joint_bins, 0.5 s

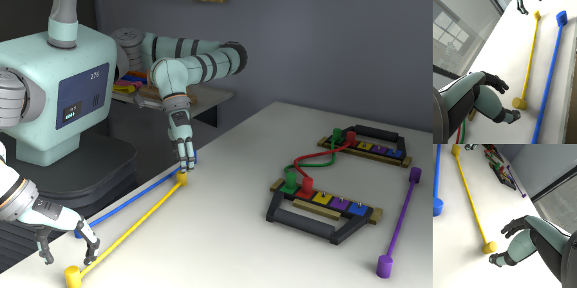R joints 94 126 -92 126 123 -40 -8, 423 -404 60, 0 0 -100, 88 48 0, 48, tips 13 9 105, 20 70 106, 5 70 106. L joints 96 41 -67 125 84 -93 93, 433 -42 58, 0 0 -100, -75 66 0, 48, tips 13 -9 104, 20 -69 105, 6 -70 105. Torso joints 134. Base. Camera 860 -806 516, -37 83 -43, 91 40 0

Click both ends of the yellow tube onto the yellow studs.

118 121 118 129 109 151 128 70 128 139 128 128 118 128 128 117 128 117 124 121 127 111 131 127 71 128 117 128 128 139 128 128 139 128 128 128 128 128
